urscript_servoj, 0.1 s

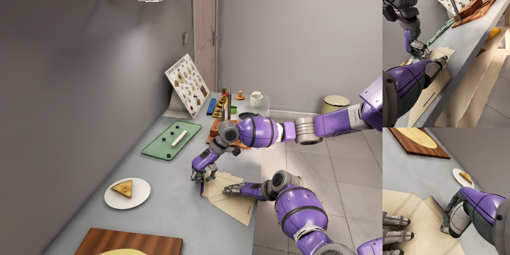R joints 56 40 -28 76 54 -61 -11, 587 -293 11, -2 -1 -100, 93 37 -3, 4, tips 18 33 106, 18 59 107, 6 44 74, -10 40 66. L joints 67 0 -85 86 15 -62 51, 415 -209 -23, 7 -6 -100, -76 64 -9, 30, tips 56 -104 74, 27 -143 97, 4 -154 101, -18 -145 97. Torso joints 476. Base. Camera 526 537 703, 11 -87 -48, -99 -10 -3
servoj([0.9701, 0.6931, -0.4949, 1.3308, 0.9374, -1.0657, -0.1924]) # right
rq_move(245) # right
set_thumb([0.018, 0.033, 0.106]) # right
set_index([0.018, 0.059, 0.107]) # right
set_middle([0.006, 0.044, 0.074]) # right
set_ring([-0.010, 0.040, 0.066]) # right
servoj([1.1763, 0.0026, -1.4804, 1.5081, 0.2630, -1.0806, 0.8963]) # left
rq_move(176) # left
set_thumb([0.056, -0.104, 0.074]) # left
set_index([0.027, -0.143, 0.097]) # left
set_middle([0.004, -0.154, 0.101]) # left
set_ring([-0.018, -0.145, 0.097]) # left
set_torso([0.476])
set_base([0.000, 0.000, 0.0000])

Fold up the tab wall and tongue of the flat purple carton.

servoj([1.0045, 0.6844, -0.5179, 1.3034, 0.9310, -1.1282, -0.1847]) # right
rq_move(251) # right
set_thumb([0.017, 0.033, 0.106]) # right
set_index([0.019, 0.054, 0.105]) # right
set_middle([0.007, 0.044, 0.074]) # right
servoj([1.1868, -0.0171, -1.4820, 1.4599, 0.3393, -1.1049, 0.8614]) # left
rq_move(216) # left
set_index([0.027, -0.144, 0.096]) # left
set_middle([0.006, -0.127, 0.123]) # left
